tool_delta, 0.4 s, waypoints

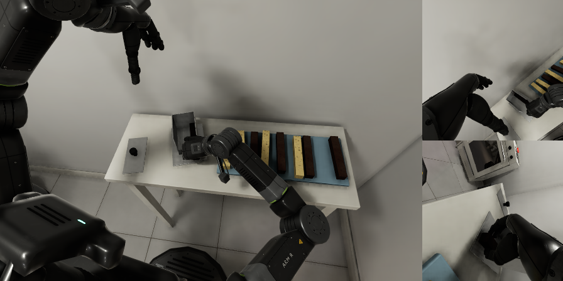R -116 713 432, -7 85 52, -99 -1 -12, 31, tips 15 23 124, 23 69 125, 6 70 125, -10 41 59, -22 41 53. L -164 301 422, 0 100 0, -28 0 -96, 96, tips 15 12 123, 21 -106 124, 4 -106 125, -13 -107 122, -28 -104 102. Base. Camera 742, -7 83 56, 100 8 0

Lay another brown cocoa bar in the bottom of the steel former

R498497479500500500499t500501500i500500500m500499500r500499506l501499506 L500500500500500500500 B500500500
